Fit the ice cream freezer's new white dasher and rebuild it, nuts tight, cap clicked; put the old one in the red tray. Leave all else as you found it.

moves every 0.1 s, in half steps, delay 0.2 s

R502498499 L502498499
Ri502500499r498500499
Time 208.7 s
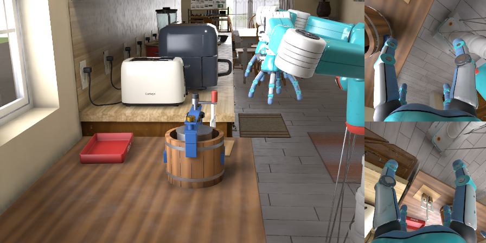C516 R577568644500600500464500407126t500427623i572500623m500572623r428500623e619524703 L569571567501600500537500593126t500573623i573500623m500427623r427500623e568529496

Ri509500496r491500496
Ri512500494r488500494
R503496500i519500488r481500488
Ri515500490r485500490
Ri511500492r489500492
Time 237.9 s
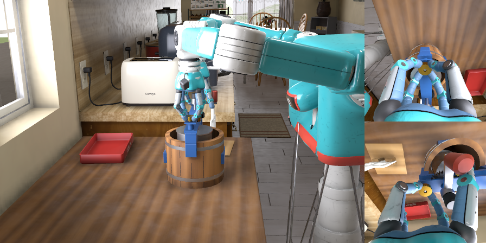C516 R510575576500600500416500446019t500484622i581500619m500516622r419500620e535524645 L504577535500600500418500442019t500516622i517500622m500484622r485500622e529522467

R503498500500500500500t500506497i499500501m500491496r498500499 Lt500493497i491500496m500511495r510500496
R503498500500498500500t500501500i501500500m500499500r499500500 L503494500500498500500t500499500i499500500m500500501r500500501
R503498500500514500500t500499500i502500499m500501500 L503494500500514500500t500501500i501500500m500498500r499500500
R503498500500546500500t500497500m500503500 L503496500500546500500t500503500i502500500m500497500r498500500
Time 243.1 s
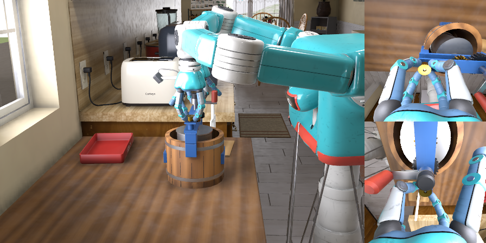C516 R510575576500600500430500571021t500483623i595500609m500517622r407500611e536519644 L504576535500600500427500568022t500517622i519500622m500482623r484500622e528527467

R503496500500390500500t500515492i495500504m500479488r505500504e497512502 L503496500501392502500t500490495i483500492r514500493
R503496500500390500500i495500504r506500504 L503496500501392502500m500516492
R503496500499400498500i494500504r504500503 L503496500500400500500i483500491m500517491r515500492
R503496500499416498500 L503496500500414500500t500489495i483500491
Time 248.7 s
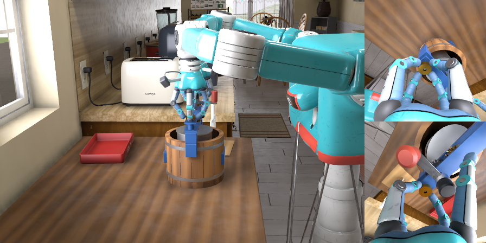C516 R511575575500600500406500534025t500481622i587500616m500519621r413500616e536521644 L504576535500600500405500530028t500521622i521500623m500480623r481500622e528525467

R503496500498584501500t500506498i507500494m500493498r493500494 L503496500500584500500t500496500
Rt500513494i502500498m500483492r498500498 L502498499500538500500t500498500i497500499m500503499r503500499
R503498500500482500500t500501500i505500495m500502501r495500495 L501498502500484500500t500494497i489500495m500510495r510500495
R503498500500432500500t500504499i505500496m500494498r495500496e498504497 L501498502500432500500t500490494i484500491m500516491r516500491
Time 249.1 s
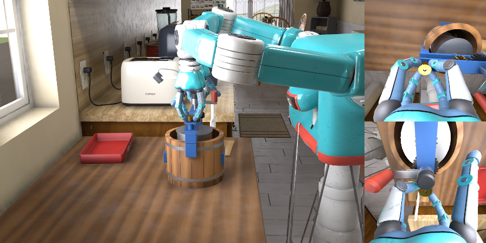C516 R511575576500600500441500580020t500484622i591500613m500517622r409500613e536518644 L504576535500600500437500578023t500518623i519500623m500482623r482500623e528527467

R503498500500404500500t500510495i503500498m500486493r497500498 L503496500501402502500t500491495m500515492r514500493
R501498502500394500500t500515492i498500501m500478488r502500501 L503496500501392502500
R501498502500390500500i495500504m500479488r505500504 L503496500500392500500i486500493
R503496500500390500500i495500504m500479488r505500504 L503494500500392500500
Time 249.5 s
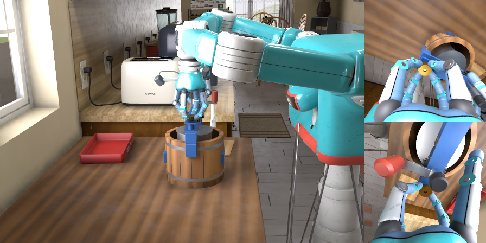C516 R511575576500600500408500539019t500484622i593500612m500517622r407500612e536519644 L504577535500600500406500535019t500516622i517500622m500484622r484500622e528526467

R503496500500400500500t500515492i494500504r506500504e497510500 L503496500500398500500
R502496499500416500500i496500503r504500503 L503496500502414499500
R502496499500442500500i497500502r503500502 L503494500500442500500
R503498500500474500500i497500502r503500502 L503496500500474500500
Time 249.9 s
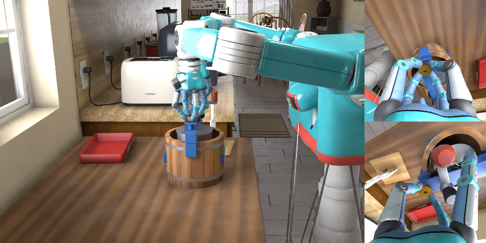C516 R511575576500600500407500463018t500484622i586500617m500516622r414500617e535523644 L504577535500600500409500458019t500516622i517500622m500484622r484500622e529524467

Ri498500501r502500501
Lt500491496i485500493m500514493r514500493
Ri499500501r501500501 Lt500492496i486500493r513500493
R503496500500498500500t500508496m500489495 Lt500496498i493500497m500507497r507500497
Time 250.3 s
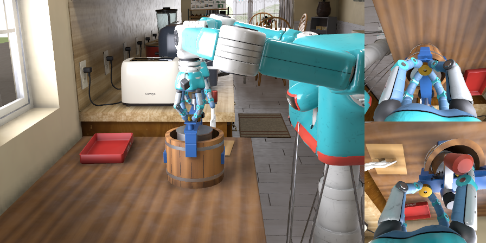C516 R511575576500600500416500446018t500485622i583500618m500516622r417500618e535524644 L504577535500600500418500442019t500516622i517500622m500484622r484500622e529523467

R502496499500496500500t500499500i501500500m500499500r499500500 L503496500500498500500t500500499i499500500m500500501r500500501
R502496499501514502500t500498500m500501500 L503496500500514500500t500501500i501500500m500499500r498500500
R503498500501546502500t500498500m500503500 L503496500500546500500t500502500i503500500m500497500r497500500
R503498500500576500500t500498500m500503500 L503496500498574501500t500502500
R503498500498596501500e504482499 L503496500498594501500
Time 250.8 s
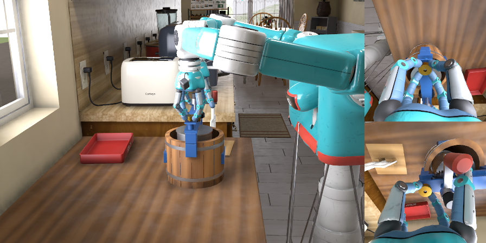C516 R510575576500600500414500449022t500482623i583500619m500517622r417500619e535524644 L504576535500600500416500446022t500518622i518500623m500483622r483500623e529523467

R501498502498606501500 L503498500500606500500
R503496500500608500500t500499500i502500498r498500498 L502498499500610500500
R502496499500610500500t500503501i514500489m500497501r487500489 L502498499500610500500t500498501i497500501m500503501r502500501
R500498500500610500500 L501498502500610500500
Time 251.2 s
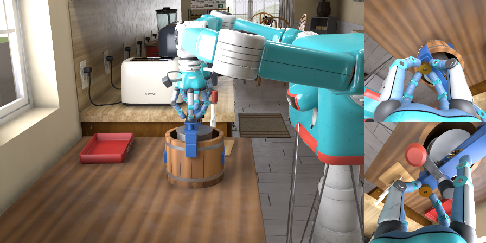C516 R511575576500600500403500525026t500480623i583500619m500520622r417500619e536520644 L504576535500600500402500520026t500520622i520500622m500480622r481500622e528526467

R501496502500584500500i512500490e504484499 L503498500500584500500t500497501i497500501
R503496500t500505497i506500495m500492496r493500494 Lt500499499i497500498m500503498r503500498
R503498500501484502500t500511494i500500499m500485492r498500498 L500496500501482502500t500495497i490500495m500510495r509500495
R503498500500434500500t500510494i496500503r502500502 L501496502500434500500t500492495i486500492m500514493r513500493
